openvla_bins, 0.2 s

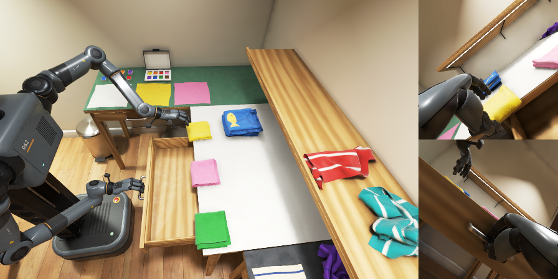R -364 258 1086, 68 40 61, 72 -50 -48, 0, tips 17 45 121, 24 55 123, 6 53 123, -14 58 120. L -159 -80 1158, 47 52 71, -88 36 32, 60, tips 17 -8 124, 27 -85 124, 6 -85 124, -16 -85 121. Base. Camera 1721, 5 -64 -77

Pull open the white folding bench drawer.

124 128 127 128 128 128 0 128 128 128 128 128 128 128 128 128 128 128 128 128 128 128 128 128 128 159 128 128 128 128 128 128 128 128 128 128 128 128 128 128 128
